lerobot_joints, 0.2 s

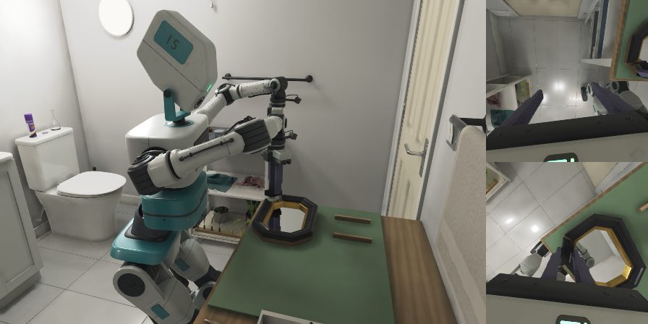R joints 111 -6 -101 81 -67 82 47, 392 101 88, 0 -1 -100, 58 -81 0, 29. L joints 141 69 -121 105 -69 103 -147, 390 381 182, 0 0 -100, 0 -100 0, 124. Torso joints 272. Base. Camera 422 -1058 642, -12 93 -36, 99 12 -1
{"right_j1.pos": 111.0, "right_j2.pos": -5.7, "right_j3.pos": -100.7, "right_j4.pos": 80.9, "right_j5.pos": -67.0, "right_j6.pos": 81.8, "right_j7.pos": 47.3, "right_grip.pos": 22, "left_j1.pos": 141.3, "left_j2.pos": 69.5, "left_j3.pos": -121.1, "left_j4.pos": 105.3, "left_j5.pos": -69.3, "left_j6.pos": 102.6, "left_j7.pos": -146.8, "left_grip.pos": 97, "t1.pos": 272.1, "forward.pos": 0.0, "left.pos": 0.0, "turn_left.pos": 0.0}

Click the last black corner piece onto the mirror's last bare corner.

{"right_j1.pos": 110.5, "right_j2.pos": -6.0, "right_j3.pos": -101.3, "right_j4.pos": 81.4, "right_j5.pos": -67.7, "right_j6.pos": 80.7, "right_j7.pos": 49.0, "right_grip.pos": 0, "left_j1.pos": 141.3, "left_j2.pos": 69.5, "left_j3.pos": -121.1, "left_j4.pos": 105.3, "left_j5.pos": -69.2, "left_j6.pos": 102.6, "left_j7.pos": -146.9, "left_grip.pos": 97, "t1.pos": 272.2, "forward.pos": -0.1, "left.pos": -0.1, "turn_left.pos": 0.0}
